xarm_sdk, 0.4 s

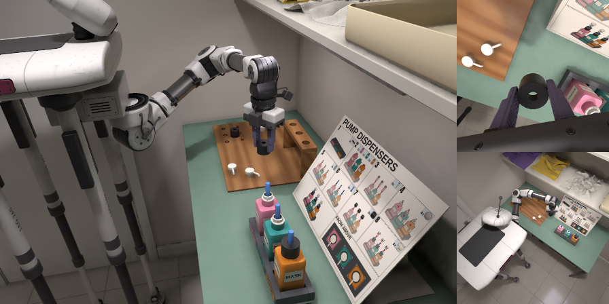R 621 -176 203, 0 0 -100, 59 -81 0, 40. Base. Camera 406 -1012 703, 11 85 -52, 98 -17 -6
arm.set_servo_cartesian([621.1, -176.4, 202.7, -179.8, 0.1, 35.8])
arm.set_gripper_position(307)
base.move(0.0, 0.0, 0.0)

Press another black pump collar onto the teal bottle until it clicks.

arm.set_servo_cartesian([605.0, -276.4, 225.4, -179.9, 0.1, 35.8])
arm.set_gripper_position(228)
base.move(-0.1, -0.1, 0.0)
